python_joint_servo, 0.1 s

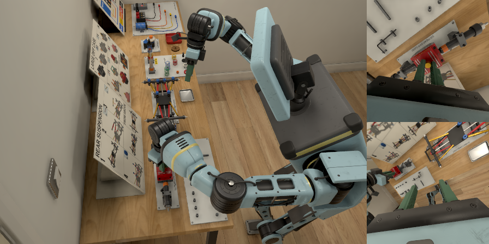R joints 144 62 -74 110 -68 102 -107, 452 -283 305, 19 21 -96, -28 -92 -26, 56. L joints 125 6 -88 67 -88 94 -165, 584 6 103, 0 0 -100, 71 70 0, 14. Torso joints 344. Base. Camera 603 755 1147, -8 -68 -73, -99 12 0
right.servo_j([2.508, 1.075, -1.297, 1.917, -1.188, 1.778, -1.865])
right.gripper.move(0.056)
left.servo_j([2.179, 0.109, -1.535, 1.165, -1.532, 1.634, -2.876])
left.gripper.move(0.014)
torso.move(0.344)
base.move(0.000, 0.000, 0.000)

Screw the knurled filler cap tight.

left.servo_j([2.179, 0.109, -1.535, 1.165, -1.533, 1.635, -2.891])
left.gripper.move(0.000)
